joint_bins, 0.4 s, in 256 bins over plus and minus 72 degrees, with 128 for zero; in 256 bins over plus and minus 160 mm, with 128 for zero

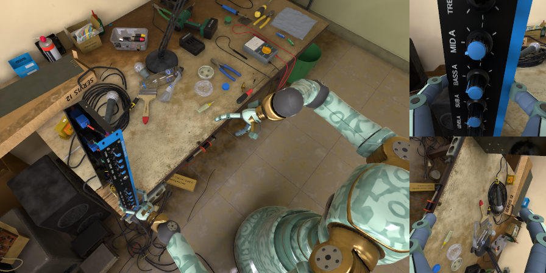R joints 93 19 -53 109 62 -93 44, 452 43 323, 56 43 -71, 59 38 71, 78, tips 0 -45 96, 0 44 97. L joints 43 53 -44 78 120 19 22, 594 339 127, 100 3 2, 3 -98 -18, 43, tips 0 29 96, 0 -25 97. Torso joints 238. Camera 303 356 892, 28 -38 -88, -77 -63 3

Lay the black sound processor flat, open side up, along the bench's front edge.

138 118 120 112 122 134 104 237 128 128 128 128 128 128 129 128 125 130 129 131 122 85 128 128 128 128 128 128 128
